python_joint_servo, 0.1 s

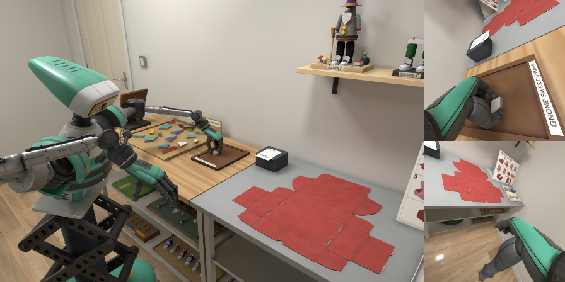R joints 47 116 -11 138 99 -62 44, 404 -290 226, 0 0 -100, 100 0 0, 96, tips 15 -12 123, 21 106 124, 4 106 125, -13 107 122, -28 104 102. L joints 67 84 -61 92 93 -47 -12, 549 449 27, 0 0 -100, -96 29 0, 18, tips 15 -24 124, 15 -70 126, 7 -43 73, -10 -41 64, -22 -40 58. Torso joints 175. Base. Camera 624 -1036 725, -6 92 -39, 100 5 -3
right.servo_j([0.819, 2.029, -0.200, 2.413, 1.721, -1.076, 0.767])
right.gripper.move(0.096)
right.move_thumb(0.015, -0.012, 0.123)
right.move_index(0.021, 0.106, 0.124)
right.move_middle(0.004, 0.106, 0.125)
right.move_ring(-0.013, 0.107, 0.122)
right.move_little(-0.028, 0.104, 0.102)
left.servo_j([1.161, 1.458, -1.069, 1.608, 1.628, -0.821, -0.216])
left.gripper.move(0.018)
left.move_thumb(0.015, -0.024, 0.124)
left.move_index(0.015, -0.070, 0.126)
left.move_middle(0.007, -0.043, 0.073)
left.move_ring(-0.010, -0.041, 0.064)
left.move_little(-0.022, -0.040, 0.058)
torso.move(0.175)
base.move(0.000, 0.000, 0.000)

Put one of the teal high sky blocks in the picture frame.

left.servo_j([1.163, 1.458, -1.068, 1.608, 1.628, -0.823, -0.216])
left.move_index(0.015, -0.070, 0.125)
left.move_middle(0.007, -0.043, 0.074)
left.move_ring(-0.010, -0.041, 0.065)
left.move_little(-0.021, -0.039, 0.059)
base.move(0.000, 0.000, -0.001)
